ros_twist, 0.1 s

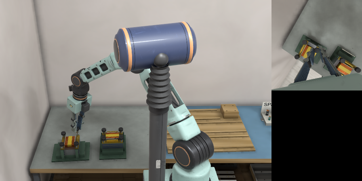R 464 444 120, 13 16 -98, 71 -70 -2, 21. Base. Camera -963 244 1170, 85 -4 -52, -6 -100 -1

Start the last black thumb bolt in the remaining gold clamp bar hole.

twist: {linear: {x: -0.001, y: -0.001, z: -0.027}, angular: {x: 0.00, y: 0.00, z: 0.00}}
gripper: {position: 0.012}
cmd_vel: {linear: {x: 0.000, y: 0.000}, angular: {z: 0.00}}
